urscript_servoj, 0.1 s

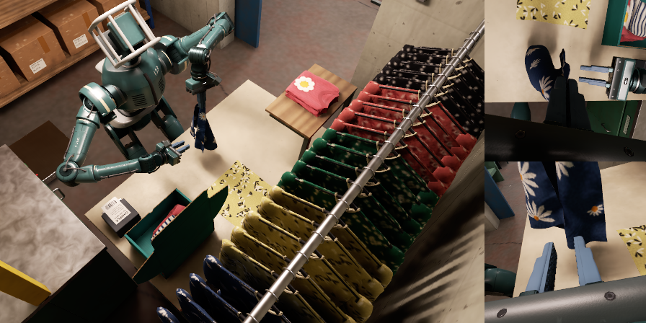R joints 68 60 -74 117 133 -42 -61, 400 -62 201, 0 93 -37, 100 0 1, 23. L joints 134 26 -97 92 124 -86 61, 425 43 402, 20 -21 -96, -12 -97 19, 2. Torso joints 355. Base. Camera 1166 -603 1501, -34 42 -84, 75 66 3
servoj([1.1946, 1.0506, -1.2965, 2.0337, 2.3207, -0.7286, -1.0569]) # right
rq_move(203) # right
servoj([2.3441, 0.4604, -1.6933, 1.6024, 2.1703, -1.4981, 1.0618]) # left
rq_move(251) # left
set_torso([0.355])
set_base([0.000, 0.000, 0.0000])

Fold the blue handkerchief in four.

servoj([1.2472, 1.0010, -1.3556, 2.0353, 2.2929, -0.6758, -1.0119]) # right
rq_move(210) # right
servoj([2.3449, 0.4588, -1.6925, 1.6010, 2.1713, -1.4990, 1.0616]) # left
rq_move(255) # left
